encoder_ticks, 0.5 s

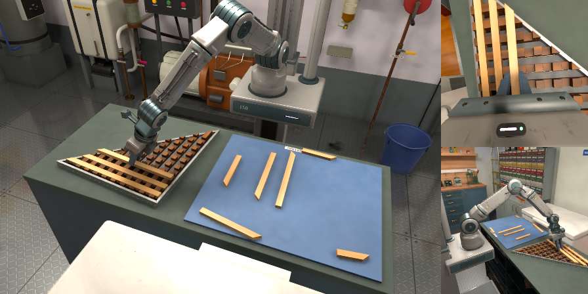R joints 8 51 -23 88 -9 31 -97, 602 -319 50, 5 -42 -91, -99 11 -10, 18. Torso joints 513. Base. Camera 1286 243 791, -73 -27 -63, -35 94 0
2141,2633,1792,3049,1949,2405,950,18,513,0,0,2048

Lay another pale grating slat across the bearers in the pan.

2145,2673,1801,2982,1943,2495,938,0,513,0,0,2048
